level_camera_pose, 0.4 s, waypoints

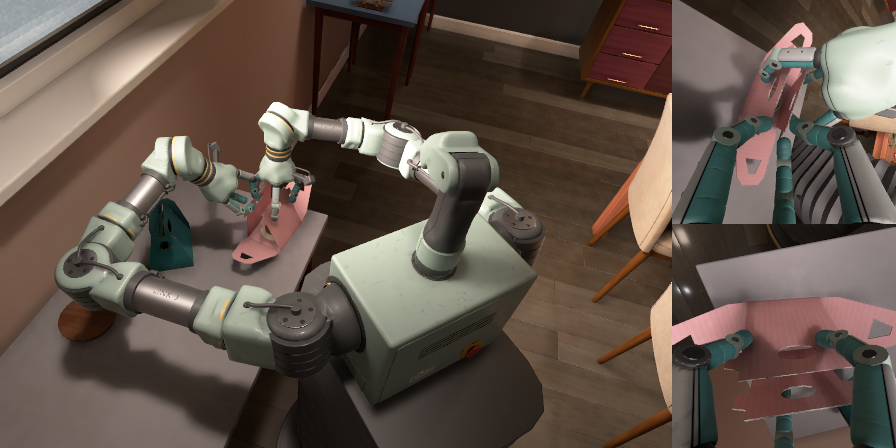R -88 882 842, -5 99 -11, -84 -10 -53, 81, tips 0 -48 146, 41 24 147, -42 24 147. L -146 817 789, 53 79 31, 64 -61 47, 21, tips 0 16 146, 19 -13 150, -14 -8 146. Base. Camera 1751, 6 75 66, 100 -8 0
R478720461495599489416490447081t500500500i500500500m500500500 L464704447553579531564439547021t500500500i500500500m500500500 B500500500

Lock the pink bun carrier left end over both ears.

R480724459495599489416490447080t500501500m501500500 L457705432535588531555454570017i496504497m501500500
